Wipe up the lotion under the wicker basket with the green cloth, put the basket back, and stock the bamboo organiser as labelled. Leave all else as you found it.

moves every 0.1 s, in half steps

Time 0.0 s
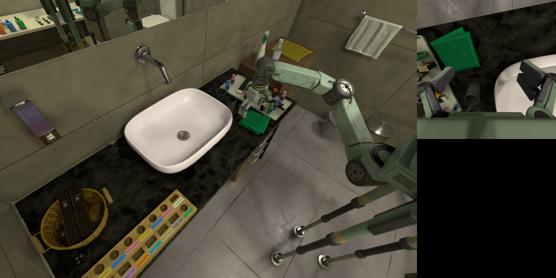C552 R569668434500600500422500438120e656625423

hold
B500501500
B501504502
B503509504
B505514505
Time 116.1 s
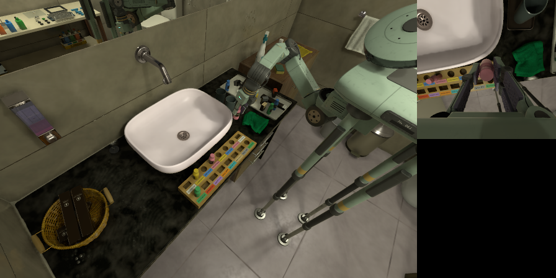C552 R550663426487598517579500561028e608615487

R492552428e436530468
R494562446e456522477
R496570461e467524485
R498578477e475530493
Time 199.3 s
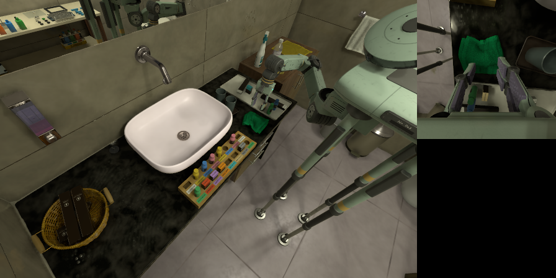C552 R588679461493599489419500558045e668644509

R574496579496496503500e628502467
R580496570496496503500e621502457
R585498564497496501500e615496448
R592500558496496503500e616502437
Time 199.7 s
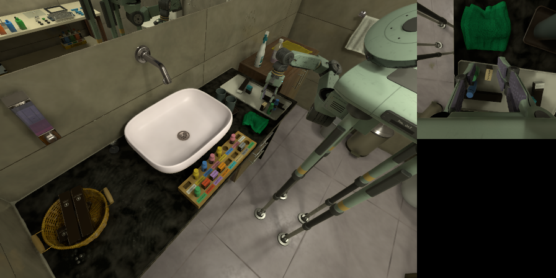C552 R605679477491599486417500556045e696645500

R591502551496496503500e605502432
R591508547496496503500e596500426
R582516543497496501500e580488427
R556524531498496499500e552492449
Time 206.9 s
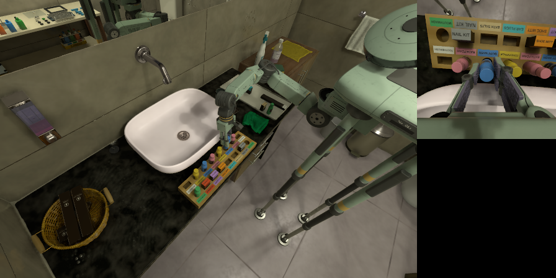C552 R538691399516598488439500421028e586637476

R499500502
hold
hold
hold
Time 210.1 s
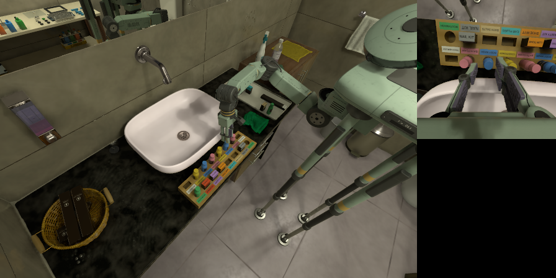C552 R539681402516598488438500421037e588631477

R535458587501502503500
R538488597503502504500
R542500608504504502500
R542502608504504502500
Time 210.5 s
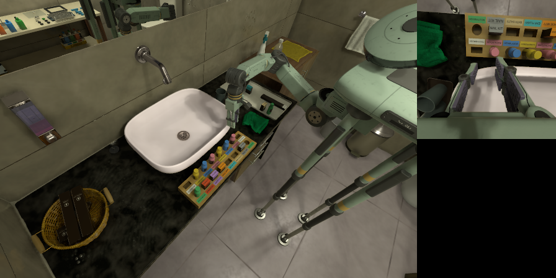C552 R547675422513599489437500423037e603630491

R541502605504502502500
R542502604504502502500
R542500604505502503500
R541500605505502504500
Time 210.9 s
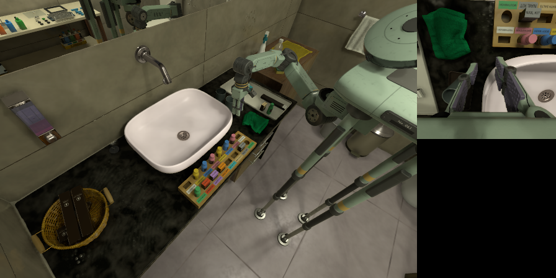C552 R556675445510599491435500424037e622632502

R541500605504504502500e596488527
R542500608504504502500e599470515
R541500605505502503500
R542500604505502504500
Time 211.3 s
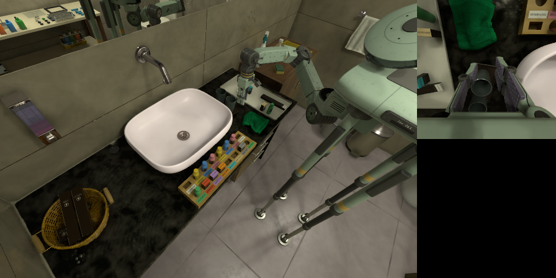C552 R565675467507600493434500425037e642630506

R541500605503504504500e580508509
R541500605504504502500e579484497
R540500603505502503500e570482493
R541500605505502503500e562498496
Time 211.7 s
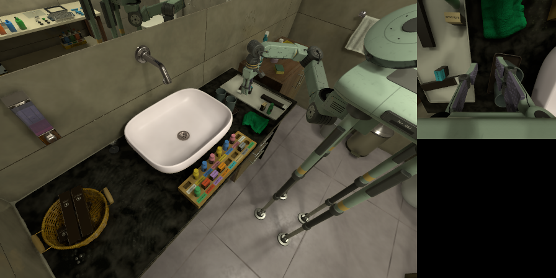C552 R574675490505600496432500427037e659629507

R543502606505504504500
R540504603505504504500
R541508605505504503500
R539514600505504503500
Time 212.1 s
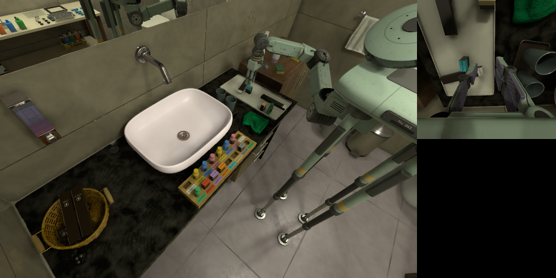C552 R583676513502600498430500429037e670633506

R536526592
R532538579504502502500
R518542551
R507538523502500501500
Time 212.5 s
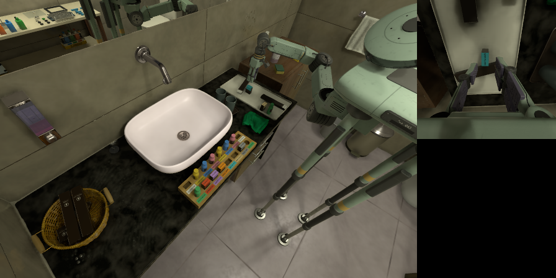C552 R590683530500600500429500430037e676638506

R500522504
R500508500
hold
hold
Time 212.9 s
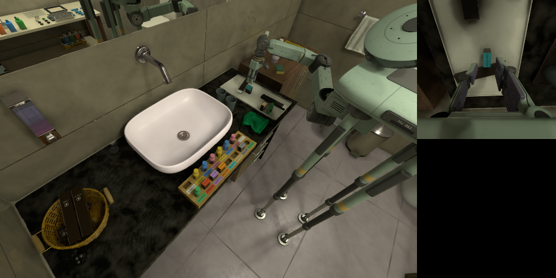C552 R590686530500600500429500430037e676640507

hold
hold
hold
hold
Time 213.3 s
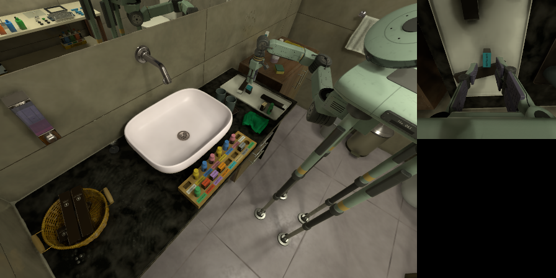C552 R590686530500600500429500430037e676640507

hold
R498516499
R496534498
R498552499
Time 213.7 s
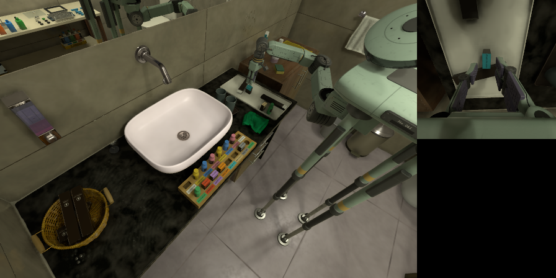C552 R590690530500600500429500430037e676641507

R500560500
R501554498
R500542500
R500522500
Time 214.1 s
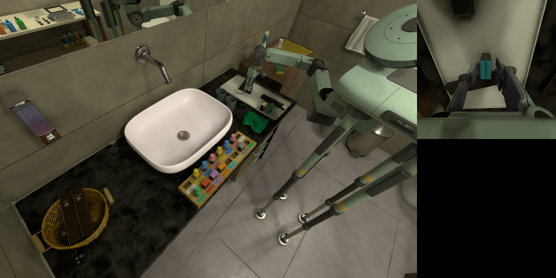C552 R590700530500600500429500430037e677647507

hold
hold
hold
R500500500500500500480
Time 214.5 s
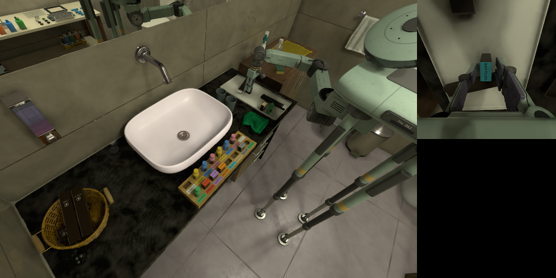C552 R590702530500600500429500430037e677647507

hold
hold
hold
hold
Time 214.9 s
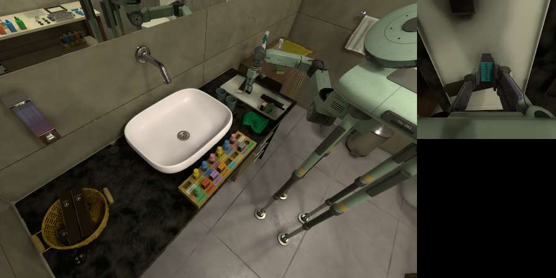C552 R590702530500600500429500430021e677647507

hold
R500500500500500500496
hold
hold
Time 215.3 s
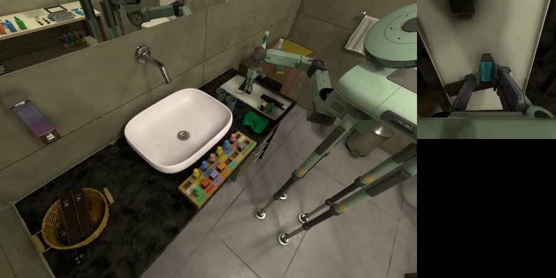C552 R590702530500600500429500430021e677647507

hold
hold
R500482500
R499460497
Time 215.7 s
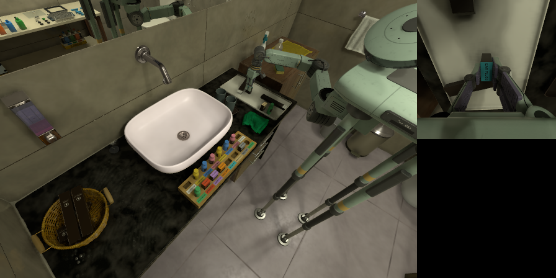C552 R590700530500600500429500430021e677647507

R497432492
R493410481
R487406461498502499500
R482414443498508499500
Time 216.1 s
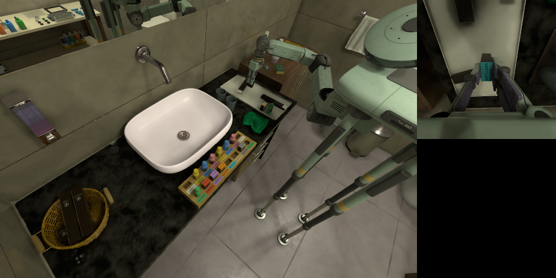C552 R588683525500600500428500430021e675638506

R477432427497520501500
R473450412496532503500
R469470402496536505500
R467482396496536505500
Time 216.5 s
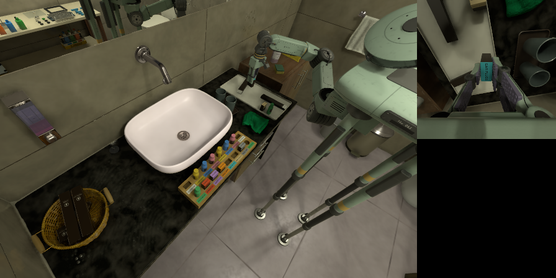C552 R584672510499600499418498443021e672630505

R467490392496534505500
R466496389496532505500e472468494
R465498391496530505500e465470495
R465500391496532503500e447494504
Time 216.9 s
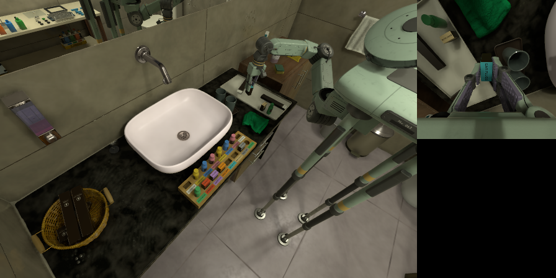C552 R576670487495600498406495465021e666623504

R466500394496530503500e443498504
R465498391496530505500e437498503
R466496389496532505500e429496500
R465498391496532505500e419504499
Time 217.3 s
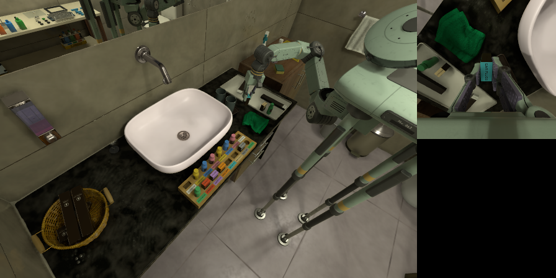C552 R568669460492600498401492490021e652622504

R465500395496530505500e412506494
R465498391496530505500e401510489
R465496391496530505500e402500478
R466498394496530503500e399500470
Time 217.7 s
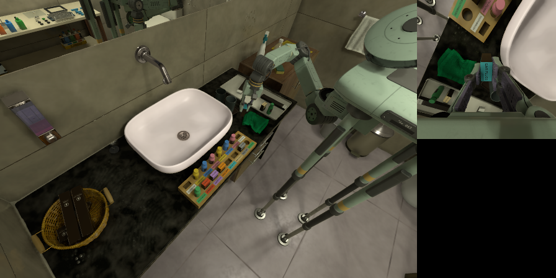C552 R561669437489599498401489513021e631622501

R466498394496532503500e393506463
R466498394496532505500e398504454
R467498392496532505500e397504445
R466498394497530505500e402502436
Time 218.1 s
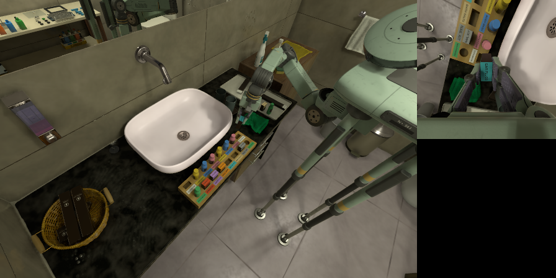C552 R553669414486599499407487536021e608623491

R466504394496532505500e412492428
R467510396496534505500e416504425
R469518406496536505500e425508425
R472530414497536505500e441498428
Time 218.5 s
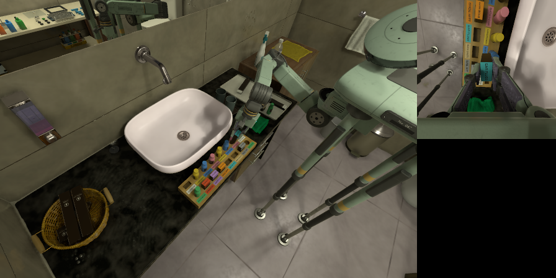C552 R546671392483599501420486558021e590623474

R478542430498524504500
R482552443
R486566460497502501500
R491572476
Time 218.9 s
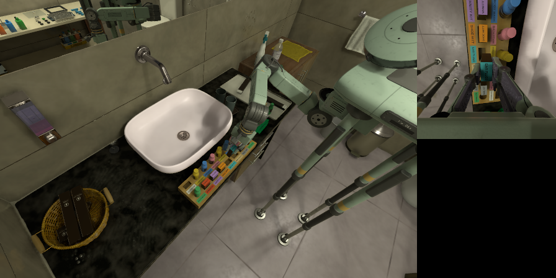C552 R543680379482598502426485566021e581625463

R496562489
R499544497
R500524500
hold
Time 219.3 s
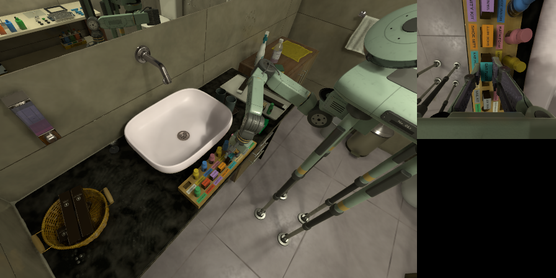C552 R542692377482598501427486566021e579629463

hold
hold
hold
hold
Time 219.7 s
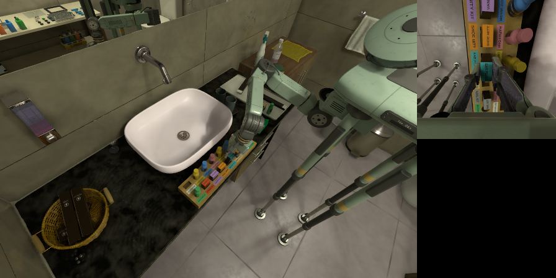C552 R542692377482598501427486566021e579629463

hold
R501508503
R501514503502502501500
R504514502
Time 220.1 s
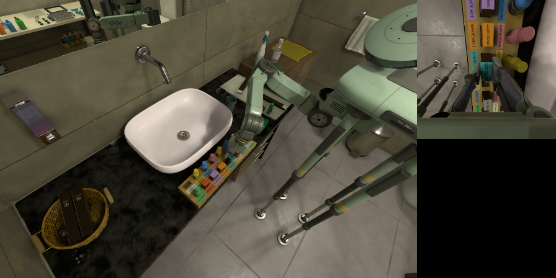C552 R542694377482598502427485567021e579630463

R506508501
R505504503
R501504503
R496508500498500490500
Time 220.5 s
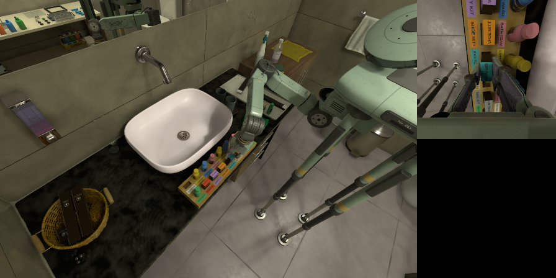C552 R543695378481598502427485567021e579630463

R491512500499500479500
R488516501498500475500
R488518501498500477500
R493518501498500486500
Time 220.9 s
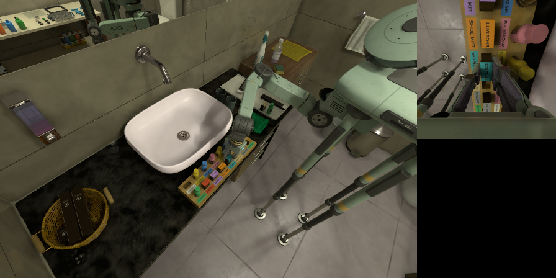C552 R541698378498600501426498567021e576635461

R497516501
hold
hold
R498500499
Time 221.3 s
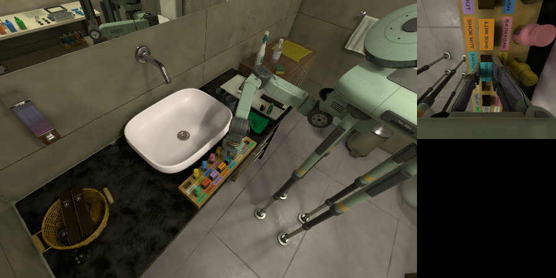C552 R540700378500600500426500567021e576636461

hold
R500500500500500500516
hold
hold
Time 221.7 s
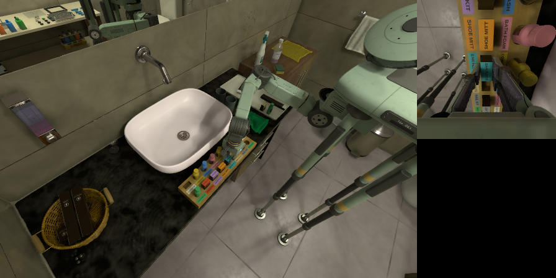C552 R540700378500600500426500567024e576636461

hold
hold
hold
hold
